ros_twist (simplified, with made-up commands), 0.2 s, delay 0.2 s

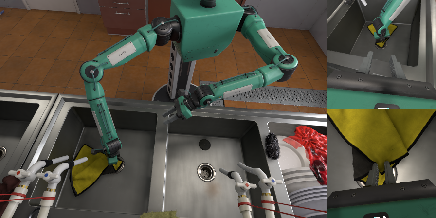R 473 -674 19, 2 -25 -97, -100 -5 -1, 15. L 471 -345 363, -1 -82 -58, -94 21 -28, 40. Camera 875 -512 1089, -52 20 -83, 30 95 4

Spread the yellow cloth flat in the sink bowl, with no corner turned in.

right_twist: {linear: {x: 0.003, y: -0.001, z: -0.001}, angular: {x: 0.00, y: 0.00, z: 0.00}}
right_gripper: {position: 0.006}
left_twist: {linear: {x: 0.000, y: 0.000, z: 0.000}, angular: {x: 0.00, y: 0.00, z: 0.00}}
left_gripper: {position: 0.040}
